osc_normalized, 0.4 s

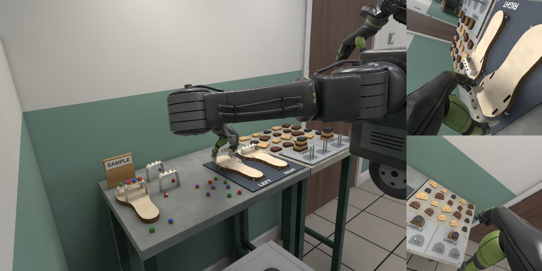R 395 -271 350, 0 0 -100, 100 0 0, 96, tips 15 -12 123, 21 106 124, 4 106 125, -13 107 122, -28 104 102. L 526 241 66, 49 8 -87, -15 99 1, 75, tips 15 -2 125, 24 -93 126, 6 -91 126, -10 -42 56, -22 -41 51. Camera -267 688 424, 86 -40 -30, -44 -90 -7

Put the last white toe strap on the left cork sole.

[0.000, -0.002, 0.000, 0.000, 0.000, 0.000, -1.00, 0.000, 0.000, 0.000, 0.000, 0.000, 0.000, 0.000, 0.000, 0.000, 0.000, 0.000, 0.000, 0.000, 0.000, 0.000, 0.055, -0.107, -0.079, 0.008, -0.009, 0.010, -0.25, 0.000, 0.000, 0.000, 0.000, 0.000, 0.000, 0.000, 0.000, 0.000, -0.006, -0.004, -0.003, -0.002, -0.006, 0.000]
